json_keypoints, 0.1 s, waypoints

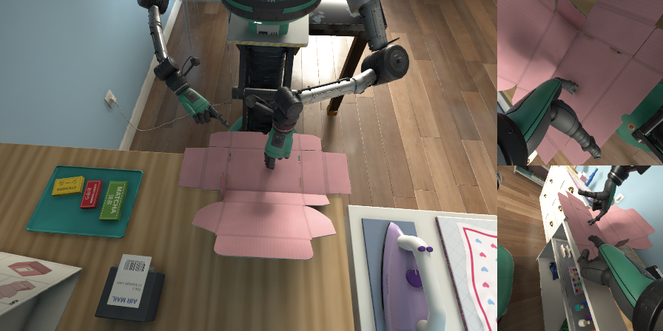R 296 -193 808, 12 15 -98, 57 80 19, 0, tips 31 83 87, 27 143 97, 6 41 64, -10 38 59, -24 37 54. L 409 58 843, -45 14 -88, -84 26 47, 96, tips 17 31 114, 20 -111 122, 4 -103 125, -10 -38 59, -26 -36 54. Base. Camera 861 28 1551, -47 -6 -88, -10 99 -2
{"right": {"points": [281.7, -211.6, 925.3, 290.3, -201.2, 805.6, 301.6, -185.2, 809.5], "thumb": [31.4, 83.3, 87.4], "index": [26.9, 143.4, 96.6], "middle": [5.7, 40.7, 63.8], "ring": [-9.8, 37.9, 58.7], "little": [-23.9, 37.2, 54.2]}, "left": {"points": [463.8, 41.5, 948.4, 360.6, 73.0, 870.2, 458.3, 43.2, 815.2], "thumb": [17.5, 30.8, 114.3], "index": [19.8, -111.1, 121.9], "middle": [4.0, -103.1, 125.0], "ring": [-9.9, -37.5, 58.7], "little": [-26.4, -36.0, 54.4]}, "base": [0.0, 0.0, 0.000]}

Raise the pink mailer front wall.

{"right": {"points": [239.3, -152.0, 866.4, 254.0, -136.4, 747.9, 266.5, -121.6, 753.1], "thumb": [31.3, 83.3, 87.3], "index": [26.9, 143.5, 96.0], "middle": [5.7, 40.1, 64.0], "ring": [-9.7, 37.3, 59.3], "little": [-23.9, 35.7, 55.6]}, "left": {"points": [465.5, 40.9, 937.8, 359.2, 73.4, 864.1, 454.6, 44.0, 805.0], "thumb": [17.2, 31.6, 113.8], "index": [19.2, -108.8, 122.7], "middle": [6.8, -121.4, 120.5], "ring": [-9.6, -37.1, 58.9], "little": [-26.1, -35.2, 55.2]}, "base": [0.0, 0.2, -0.001]}
